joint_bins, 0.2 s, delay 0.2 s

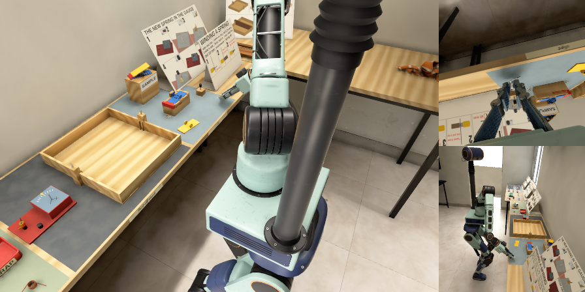R joints 63 50 -10 102 87 48 36, 388 -474 41, 71 -3 -70, 0 100 -4, 15. Torso joints 349. Base. Camera -118 492 732, 36 -65 -67, -87 -48 0

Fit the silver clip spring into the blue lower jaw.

123 115 131 134 123 124 73 19 128 128 128 128
